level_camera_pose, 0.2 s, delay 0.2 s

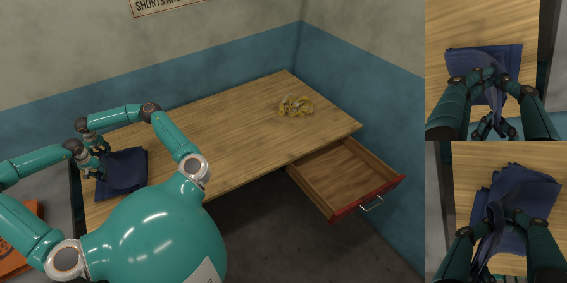R -635 892 772, -12 98 12, 83 3 55, 0, tips 0 -1 143, 12 16 145, -12 17 145. L -601 890 641, -2 99 11, -99 0 -15, 0, tips 0 3 144, 12 -11 145, -12 -9 147. Base. Camera 1871, -6 73 68, 100 8 0
R341723443488598512583503555000t500500500i500500500m500500500 L350723410498599511401500485000t500500500i500500500m500500500 B500500500

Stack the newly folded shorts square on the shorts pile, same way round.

R335732442485598514583504556000t500518489i500485494m500485494 L344731409498599511401500484000t500479487i500514494m500520490
